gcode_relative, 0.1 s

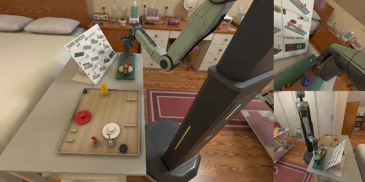R 672 111 75, 0 1 -100, 99 -11 0, 18, tips 18 37 148, 31 72 149, 8 77 150, -13 50 69. Base. Camera -282 526 630, 62 -35 -70, -45 -89 5

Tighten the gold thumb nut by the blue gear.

G91 G1 X0.1 Y0.0 Z0.5 A0.2 B0.0 C-4.0 S2.7
M100 (ring) 0.0 1.0 -1.5
